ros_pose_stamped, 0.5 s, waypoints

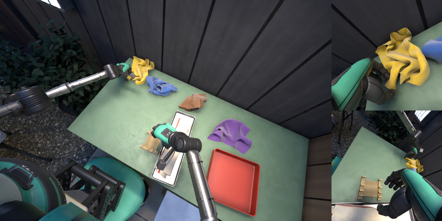R 394 -242 896, -2 0 -100, 34 94 -1, 52, tips 15 13 124, 21 81 125, 4 80 125, -12 81 121, -27 83 109. L 694 147 777, 10 3 -99, -96 -26 -10, 29, tips 15 -24 124, 21 -68 125, 4 -68 125, -12 -68 122, -28 -72 109. Base. Camera 238 -305 1560, 41 15 -90, 45 -89 5
right_pose: {position: {x: 0.3943, y: -0.2416, z: 0.8956}, orientation: {x: -0.170, y: -0.985, z: 0.004, w: 0.007}}
right_gripper: {position: 0.0521}
right_thumb: {thumb_x: 0.0151, thumb_y: 0.0133, thumb_z: 0.1241}
right_index: {index_x: 0.0212, index_y: 0.0808, index_z: 0.1250}
right_middle: {middle_x: 0.0040, middle_y: 0.0801, middle_z: 0.1251}
right_ring: {ring_x: -0.0121, ring_y: 0.0806, ring_z: 0.1213}
right_little: {little_x: -0.0275, little_y: 0.0830, little_z: 0.1090}
left_pose: {position: {x: 0.6944, y: 0.1468, z: 0.7773}, orientation: {x: -0.792, y: 0.608, z: -0.030, w: 0.043}}
left_gripper: {position: 0.0289}
left_thumb: {thumb_x: 0.0153, thumb_y: -0.0243, thumb_z: 0.1242}
left_index: {index_x: 0.0208, index_y: -0.0682, index_z: 0.1254}
left_middle: {middle_x: 0.0043, middle_y: -0.0682, middle_z: 0.1253}
left_ring: {ring_x: -0.0125, ring_y: -0.0684, ring_z: 0.1218}
left_little: {little_x: -0.0278, little_y: -0.0720, little_z: 0.1094}
base: {forward: 0.0000, left: 0.0000, turn_left: 0.000}

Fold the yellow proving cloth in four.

right_pose: {position: {x: 0.3943, y: -0.2416, z: 0.8957}, orientation: {x: -0.170, y: -0.985, z: 0.004, w: 0.007}}
right_gripper: {position: 0.0523}
right_thumb: {thumb_x: 0.0154, thumb_y: 0.0126, thumb_z: 0.1246}
right_index: {index_x: 0.0206, index_y: 0.0812, index_z: 0.1253}
right_middle: {middle_x: 0.0040, middle_y: 0.0802, middle_z: 0.1250}
right_little: {little_x: -0.0279, little_y: 0.0828, little_z: 0.1089}
left_pose: {position: {x: 0.6945, y: 0.1470, z: 0.7770}, orientation: {x: -0.792, y: 0.608, z: -0.030, w: 0.043}}
left_gripper: {position: 0.0130}
left_thumb: {thumb_x: 0.0154, thumb_y: -0.0313, thumb_z: 0.1243}
left_index: {index_x: 0.0208, index_y: -0.0585, index_z: 0.1254}
left_middle: {middle_x: 0.0044, middle_y: -0.0584, middle_z: 0.1254}
left_ring: {ring_x: -0.0125, ring_y: -0.0567, ring_z: 0.1219}
left_little: {little_x: -0.0275, little_y: -0.0609, little_z: 0.1095}
base: {forward: 0.0001, left: -0.0001, turn_left: 0.000}
